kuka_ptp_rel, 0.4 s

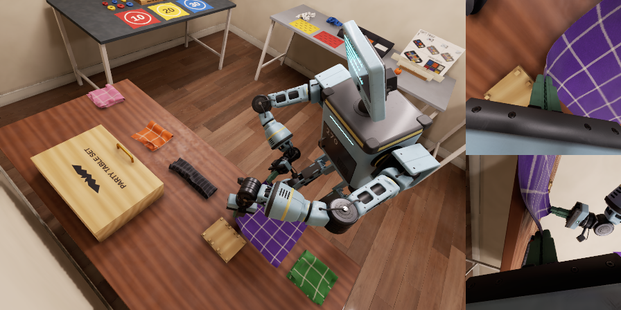R joints 87 25 -122 121 -45 -80 -14, 415 5 43, 85 51 -12, -18 50 85, 2. L joints 109 18 -92 61 86 -80 -73, 635 133 56, 3 -4 -100, -90 43 -4, 2. Torso joints 403. Base. Camera 974 504 1005, -35 -54 -76, -92 33 19

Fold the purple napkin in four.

R: PTP_REL {A1 2.89, A2 -3.02, A3 -1.63, A4 1.62, A5 2.69, A6 -3.70, A7 -11.56}
R: GRIP(2.6)
L: PTP_REL {A1 0.83, A2 4.27, A3 1.06, A4 5.60, A5 0.64, A6 0.67, A7 -5.96}
L: GRIP(0.0)
